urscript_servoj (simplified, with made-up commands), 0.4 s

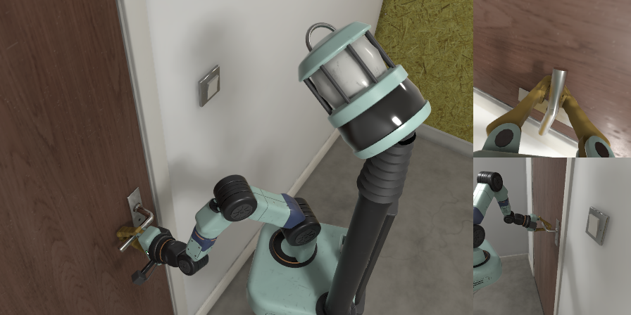R joints -35 36 124 -118 60 72, 464 75 1009, 89 -31 -34, 32 -11 94, 0. Torso joints 745. Camera 42 685 2072, 15 -65 -75, -97 -24 1
servoj([-0.6083, 0.6304, 2.1627, -2.0635, 1.0392, 1.2482])
rq_move(255)
set_torso([0.745])

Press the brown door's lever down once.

servoj([-0.6255, 0.7789, 2.1058, -2.0240, 1.1030, 1.1403])
